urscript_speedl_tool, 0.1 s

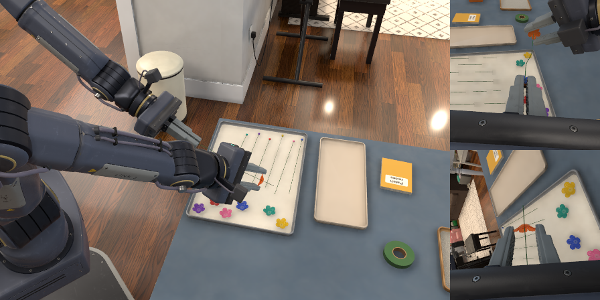R 64 671 623, 66 61 43, -36 76 -54, 27. L -71 643 708, 81 45 -39, -43 0 -90, 3. Camera 806, 0 69 73, 100 0 0

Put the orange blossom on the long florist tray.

speedl(in_tool([0.000, 0.000, 0.000, 0.00, 0.00, 0.00]), a=5) # right
rq_move(200) # right
speedl(in_tool([-0.044, 0.000, -0.098, 0.00, 0.00, 0.00]), a=5) # left
rq_move(255) # left
